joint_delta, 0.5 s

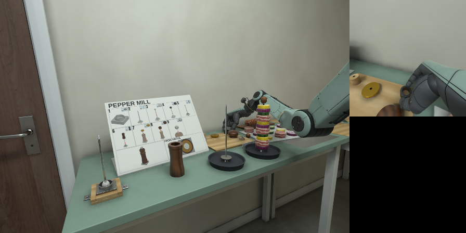R joints 65 36 71 35 -77 -7, 515 -552 30, 35 33 -87, 69 -73 0, 20, tips 20 29 148, 20 84 150, 8 52 89, -13 49 80. Torso joints 589. Base. Camera 404 488 325, 40 -90 -19, -92 -39 -6

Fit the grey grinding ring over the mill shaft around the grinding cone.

R500500500500500500483t500505499i500495499m500500496r500500496
